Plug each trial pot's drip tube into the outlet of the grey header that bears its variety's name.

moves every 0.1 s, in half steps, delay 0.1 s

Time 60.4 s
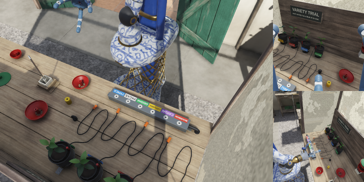C556 R429633440490506401409539511142t500418647i571541647m429541647e508608529

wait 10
B499502500
B497506500
B495512500
B493519500
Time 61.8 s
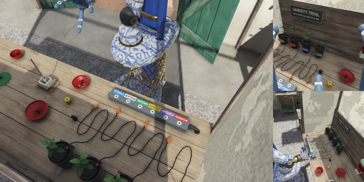C556 R431633439490506401409539511142t500418647i571541647m429541647e511608528

B490525500
B488529500
B486532500
B485536500
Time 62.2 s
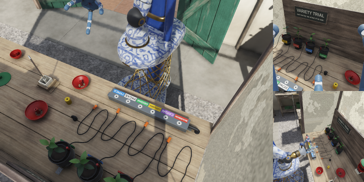C556 R444633435490506401409539511142t500418647i571541647m429541647e524608524

B484538500
B484539500
B484539500
B484539500
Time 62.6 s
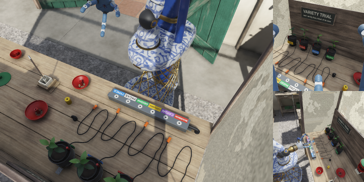C556 R462633430490506401409539511142t500418647i571541647m429541647e542608519

B485537500
B486534501
B487530501
B489526500
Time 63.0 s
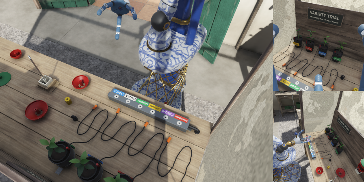C556 R478633425490506401409539511142t500418647i571541647m429541647e558608514

B492521500
B494515500
B496509500
hold
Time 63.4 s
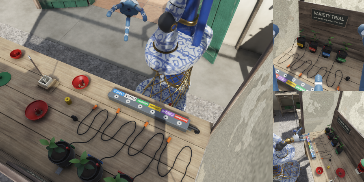C556 R486633423490506401409539511142t500418647i571541647m429541647e565608512

hold
hold
hold
R507506490508500499500t500501500i499500500m501500500
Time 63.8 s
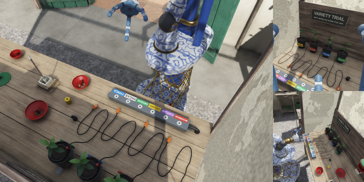C556 R486633423490506401409539511142t500418647i571541647m429541647e565608512

R509514481516500499500t500507500i494497500m506497500
R516520471522500498500t500512500i490494500m510494500
R519524465526500496500t500511500i491494500m509494500
R521528463528500496500t500509499i491495499m509495499
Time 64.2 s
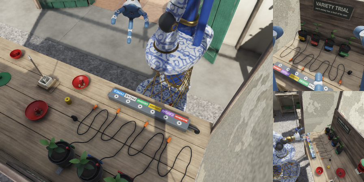C556 R489638417491523403409539518126t500429647i561535647m439535647e567608511

R521528463530500498500t500506500i491495500m509495500
R521526463530500498500t500505500i490495500m509495500
R521526463530500496500t500505500i490494500m510494500
R521528461530500496500t500507500i490494500m510494500
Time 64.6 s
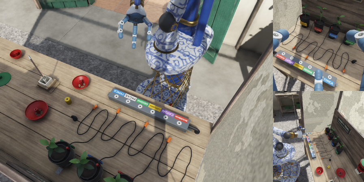C556 R494645409492544411410536526104t500437647i550529647m449529647e567608507

R521528461530500496500t500508500i490494500m510494500
R521528461530498496500t500508500i490494499m510494499
R521528461530498498500t500508500i490494495m510494495
R521528461530500498500t500508500i490494491m510494491
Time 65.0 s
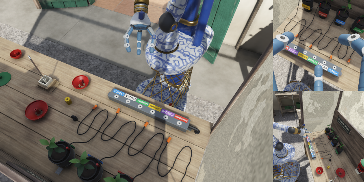C556 R499652400493564424411531533079t500446647i538522645m462522645e564605501

R521528461530500496500t500508500i489494487m511494487
R521530461530500496500t500510496i490494490m510494490
R521530461530500496500t500512492i491495495m510494495
R523528460530500496500t500512489i495497499m505497499
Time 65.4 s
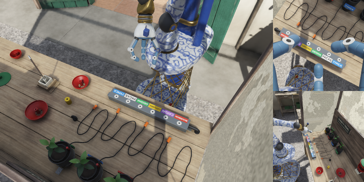C556 R503660392495581441412524540051t500459643i525515633m475515633e557602492

R521530459528500496500t500512490i496497500m504498500
R521538455528500496500t500510493i497498499m503498499
R526546452526500496500t500508497
R528556448522500498500t500506499
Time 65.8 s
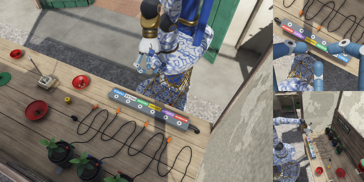C556 R509669383498592461412517545035t500472633i521512632m479512633e539601482

R528566448516500499500t500497502i496498498m504498498
R528570450508500499500t500506497i484491490m516491490
R528572452504500500500t500502500i500500501m500500501
R528572454504500500500t500503499
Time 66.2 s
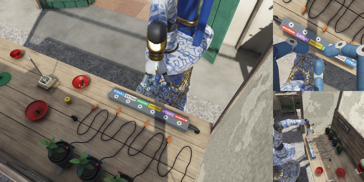C556 R515684371499595470412514546018t500477632i512507628m488507628e521605469

R528574452504500498500
R526574454504500500500
R526574454504500500500m498501500e475538432
R525574456504502500500e479542430
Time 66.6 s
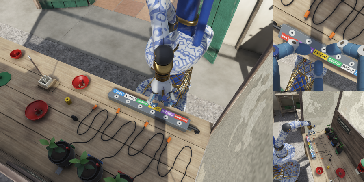C556 R521701361500597474412512547030t500476632i520511633m480511633e514613453

R524574454504502500500
R523574456506500498500
R525576456510500499500
R521576457516500499500
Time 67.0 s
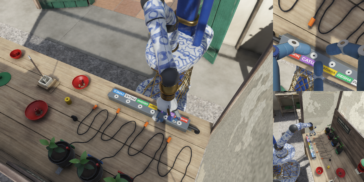C556 R527717351500598480413510548031t500476632i520511633m480512632e512624436

R521576459520498498500
R517574463524498498500
R514568469526500498500
R514552477520500498500
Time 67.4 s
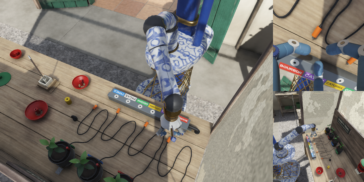C556 R531734343503600499413503548031t500476632i520511633m480512632e515644419

R509536485514500499500
R503518492
hold
R500498502500500500500
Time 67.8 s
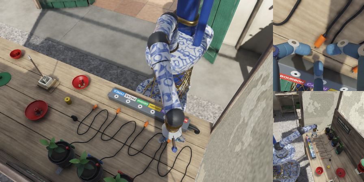C556 R532739341503600506413500548031t500476632i520511633m480512632e518652414

hold
R500500500
R498502498
R494518496500502500500
R491534491
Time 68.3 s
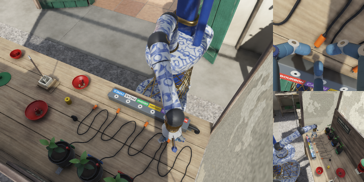C556 R532740341503600506413500549031t500476632i520511633m480512632e518654413

R489538491498502498500e489528491
R492536495498502498500e488524495
R496530498e496518496
R500524498e500512496
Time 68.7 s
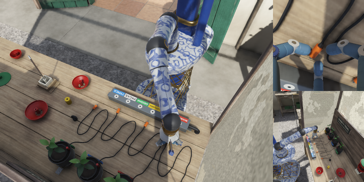C556 R530748339505600506413501550031t500476632i520511633m480512632e517659412

R500512500e500506498
R500504502e500500500
Re498502500
Ri501501501
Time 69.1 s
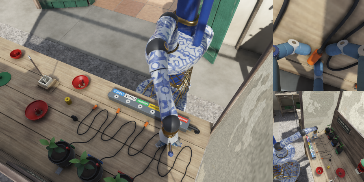C556 R530750339504600505413501550030t500476632i520511632m480512632e517660411

hold
Rt500503500i499500501m502499500
R502500504498500502500t500505500i496498501m504498500
R500500506t500505500
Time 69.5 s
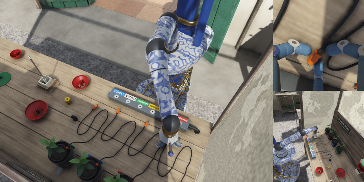C556 R530750339503600504413501550027t500479632i519511632m481511632e517659412

R500500506496500502500t500504500i496498500m504498500
R500500502496502502500t500503500i495498500m504498500
R500500500496502504500t500498500i495498500m504498500
R500502500494500504500t500498500i495498500m499500500
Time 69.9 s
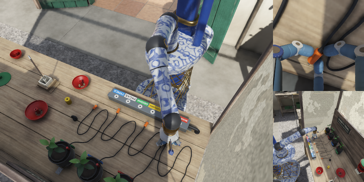C556 R530750339501600501414500551019t500482633i514509633m485509633e517656413

Ri495497500
Ri495497500
R502500500i495497500
Rt500503499i498498498m504498498
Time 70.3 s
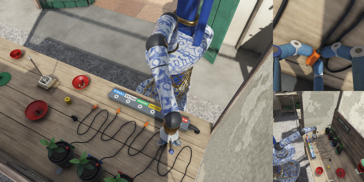C556 R530750339500600499414500550018t500480633i510506633m484509633e516655413

Rt500507497i494496495m508495496
Rt500510495i491494492m512493493
Ri491494492
Rt500509495m508495495
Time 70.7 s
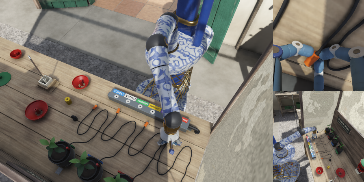C556 R530750340500600500414501550009t500482632i506506630m491507629e516655413

hold
Ri493494495
Rt500509495e516492497
Re536484495
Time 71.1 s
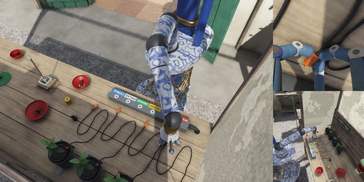C556 R530750340501600500414501550008t500483632i505506630m492507629e518654413

R500500500e548482496
Re552484496
Re552488496
Re552494496
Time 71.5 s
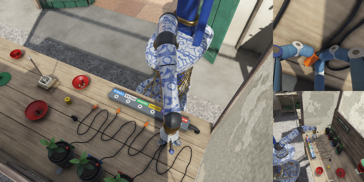C556 R530750339501600499414501550008t500483632i505506630m492507630e529651412

Re552498496
Re552502496
R498500502e552506496
Re552510496
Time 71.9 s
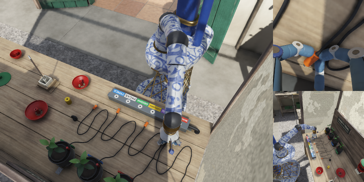C556 R530750340501600499414501550008t500483632i505506630m492507630e540651412

R500496500e546512497
R500478500e530500502
R500456502500500502500e513478511
R495436510493500510500
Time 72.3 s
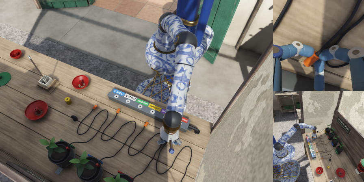C556 R530745340500600499414501550008t500483632i505506630m492507630e547650413

R491426517485498517500
R490426523478496520500
R488434527476496524500
R486446529476496526500
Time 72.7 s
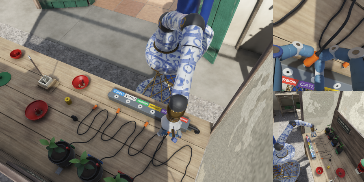C556 R527730344486598484413495549008t500483632i505506630m492507630e555633425

R485460533476496526500
R483480535476498524500
R481494539476498526500
R479500541476496526500
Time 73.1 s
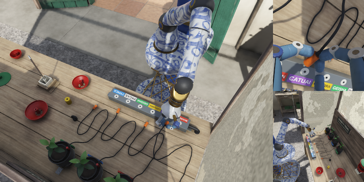C556 R523724351468588465413488548008t500483632i505506630m492507630e565624437

R479504541476496526500
R479506541476498526500
R479506541474498526500
R479504541474496524500
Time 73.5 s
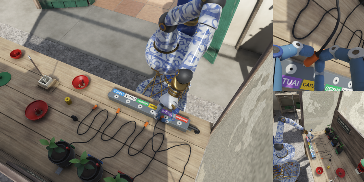C556 R518725360454572448415481549008t500483632i505506630m492507630e580626444

R477504538476496524500
R477506538476498526500
R479506537474498526500
R479508535476498524500
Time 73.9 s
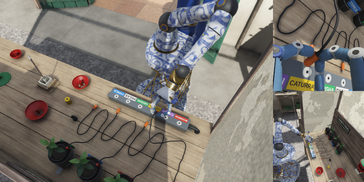C556 R513725368444552435418475551008t500483632i505506630m492507630e597640447

R484512527478498520500
R491516515483498517500
R496516506489498513500
R498512502e520548502
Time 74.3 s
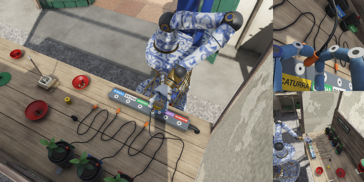C556 R510727372440535428420471553008t500483632i505506630m492507630e607658447

hold
hold
hold
R500504500504498502500
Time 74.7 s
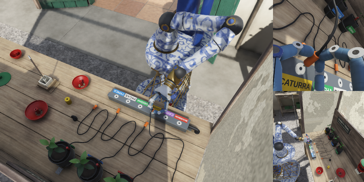C556 R510728372440535428420471553008t500483632i505506630m492507630e608661447

R500508500506496506500
R500510500507496509500
R500512500510496507500
R500512500508496507500
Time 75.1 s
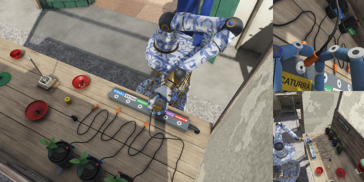C556 R510730372440536428421464549008t500483632i505506630m492507630e608663446

R498512500508496507500
R500512500
R500512500
R500508500
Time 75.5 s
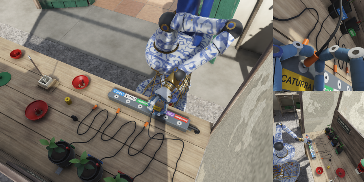C556 R510733371440536428421460546008t500483632i505506631m492507629e609666446

hold
hold
hold
R500502506503504492500
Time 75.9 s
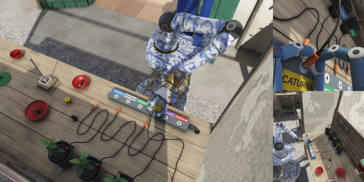C556 R510733371440536428421460546008t500483632i506507631m492508629e609666445

R499500510505506484500
R499502510507506481500
R501502512507508481500
R501502512507508481500t500510495i492492494m505493496
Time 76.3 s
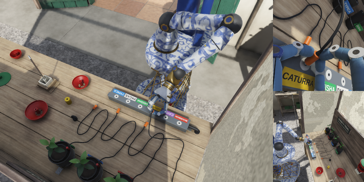C556 R510733373442547433418469549009t500483632i506507631m493508630e602652444

R501502512505506480500
R501504510506506478500
R501504510508508479500
R499506510507508481500m505493494
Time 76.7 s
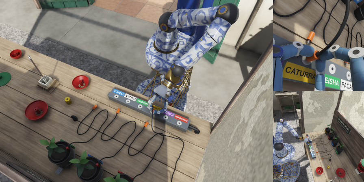C556 R511733375447558438417479552008t500483633i506506631m493508631e592638443

R501508508507506483500
R502508506505504488500
hold
R500506502502500498500
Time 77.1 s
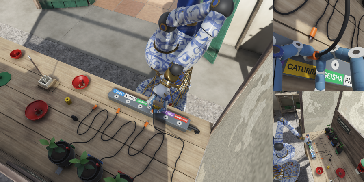C556 R511734376450564441417485554008t500483633i506506630m494508630e586632442

hold
hold
hold
hold
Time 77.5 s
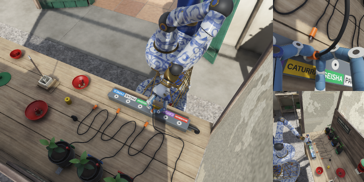C556 R511734376450564441417485554008t500483633i506506630m494508630e585632442

R502510502t500513492i490491492m507491493
R502514502t500517488i484488485m513488487
R500518500t500519487i482487483m514487485
R498520500
R498522502m513487486e509520489
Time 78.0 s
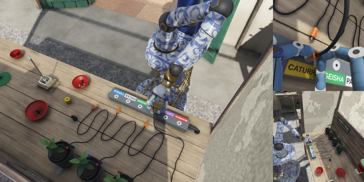C556 R511735375451564441417486554008t500483633i507506630m495508629e585633441

R498524504i481487484
hold
hold
R500510502
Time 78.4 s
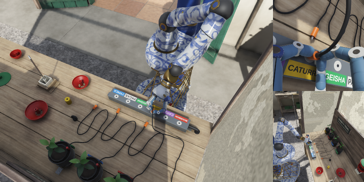C556 R511736375451564441417486554008t500483633i507506630m495508629e586634441

R500504502
R500500504
R502496504
R502496504
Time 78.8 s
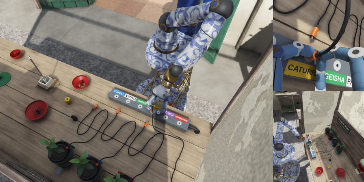C556 R511735376451565442417485554007t500483633i506506631m495508630e586633442

Rm514487485
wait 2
R500496502t500517488i484488485m513489487
R500494502502500498500t500508493i496495493m503495494
R502492504505498492500t500497498i510503500m491502500
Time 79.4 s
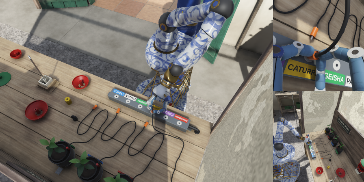C556 R511735376451565442417485554007t500483634i505506631m494508630e585632442

R502490504509496489500t500493500i515506502m486505502
R504488506511496487500t500493500i517507503m485505503
R504490504511496487500t500495500i510505502m490503502
R504490504509498487500t500499500i504502501m496500501
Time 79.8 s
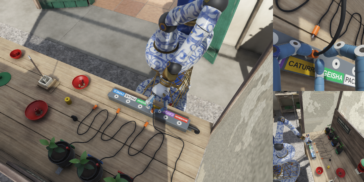C556 R511733377458572445415488551029t500476633i519511632m482512632e574622444

R504490504509498491500i499500500
R502492502504498494500t500501500i499500500
hold
hold
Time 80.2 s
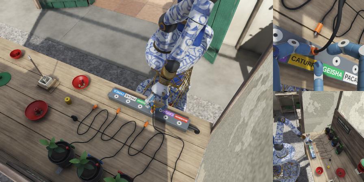C556 R512731377463577448413491549032t500476633i520512633m479512633e567618446

hold
R505486510504498494500
R510470521511498489500
R504460528515498485500
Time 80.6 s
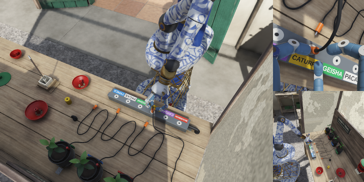C556 R513730379466579450413493548032t500476633i520512633m479512633e562613451

R491458533521498484500
R467468534525502482500
R448476526529506482500
R445486510531506482500
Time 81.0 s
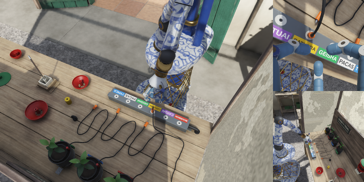C556 R509722386476590464412496548031t500476633i520512633m479512633e542606460

R450496492529504482500
R456506471530502480500
R463514453528502480500
R466522445528502480500
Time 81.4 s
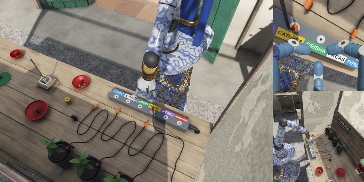C556 R499722383489598486413497549031t500477633i520512633m479512633e533612447

R468530443528502480500
R474552444525502482500
R486568447521502484500
R516558451513502489500
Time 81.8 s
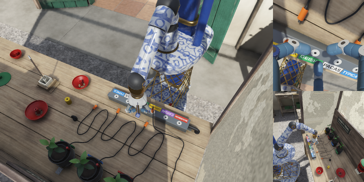C556 R493731372504600507413499550031t500477633i520512633m479512633e524630426

R545540457506502494500
R548522470
R538512479
R519504489
